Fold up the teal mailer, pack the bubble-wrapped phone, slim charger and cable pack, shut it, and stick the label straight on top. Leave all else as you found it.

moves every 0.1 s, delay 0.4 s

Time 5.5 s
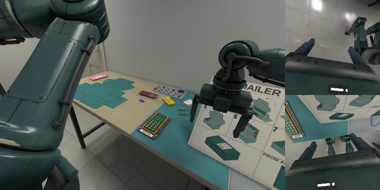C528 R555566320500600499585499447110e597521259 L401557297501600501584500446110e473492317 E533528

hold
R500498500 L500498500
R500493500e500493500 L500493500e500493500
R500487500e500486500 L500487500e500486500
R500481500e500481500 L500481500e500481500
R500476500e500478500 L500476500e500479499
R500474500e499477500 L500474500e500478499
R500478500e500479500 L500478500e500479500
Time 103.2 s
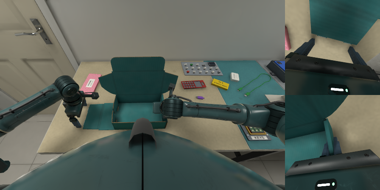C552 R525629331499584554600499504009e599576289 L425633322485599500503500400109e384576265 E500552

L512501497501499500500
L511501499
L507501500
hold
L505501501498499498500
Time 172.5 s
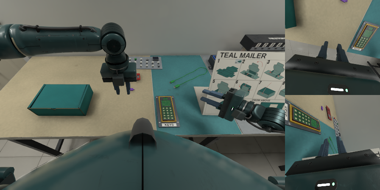C552 R564600329432530567498408539026e636538242 L481593325499600501600501501030e409531306 E500552

B494460500
B494460500
B494459500
B494459500
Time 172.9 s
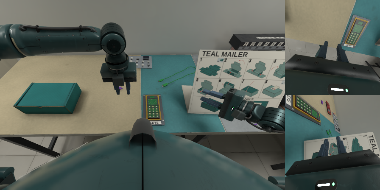C552 R564600329432530567498408539026e636538242 L481593325499600501600501501030e409531306 E500552

B494460500
R500500500 B494460500
B494460500
B494461500
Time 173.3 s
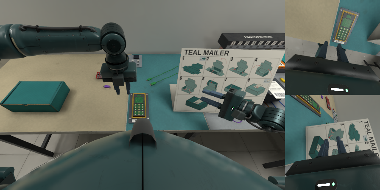C552 R564600329432530567498408539026e636538242 L481593325499600500600501501030e410531306 E500552

B494461500
B494462500
B494462500
B495462500
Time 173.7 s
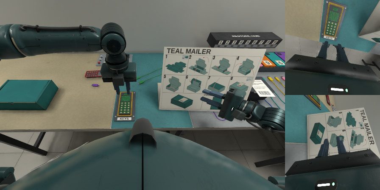C552 R564600329432530567498408539026e636538242 L481593325499600500600501501030e409531306 E500552

B495463500
B495464500
B495465501
B495465501
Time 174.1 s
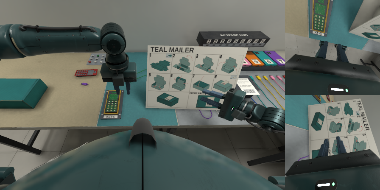C552 R564600329432530567498408539026e636538242 L481593325499600500600501501030e409531305 E500552

B495466500
B495467500
B495468500
B495469500
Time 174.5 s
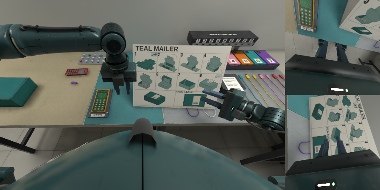C552 R564600329432530567498408539026e636538242 L481593325499600501600501501030e409531306 E500552

B495470500
B496471500
B496472500
B496473500
